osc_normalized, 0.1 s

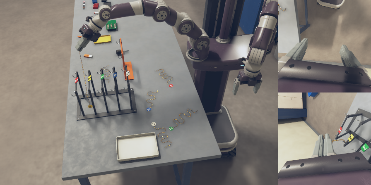R 188 -842 396, 25 -70 -67, -43 54 -72, 5. L 413 -28 209, 0 0 -100, 0 100 0, 94. Base. Camera 1322 -561 1214, -69 0 -72, 6 100 -6

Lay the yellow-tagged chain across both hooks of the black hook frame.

[-0.088, -0.003, -0.080, 0.052, -0.031, -0.054, 1.00, 0.000, 0.000, 0.000, 0.000, 0.000, 0.000, -1.00, 0.000, 0.000, 0.000]
